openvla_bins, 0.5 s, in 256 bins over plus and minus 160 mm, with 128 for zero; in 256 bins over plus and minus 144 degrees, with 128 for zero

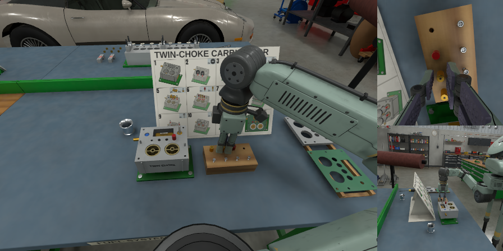R 107 59 496, 0 71 70, -11 70 -71, 20. Base. Head 13 45. Camera 1316, 0 -71 -70

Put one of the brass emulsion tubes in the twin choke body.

128 128 128 128 128 128 19 128 128 128 128 128
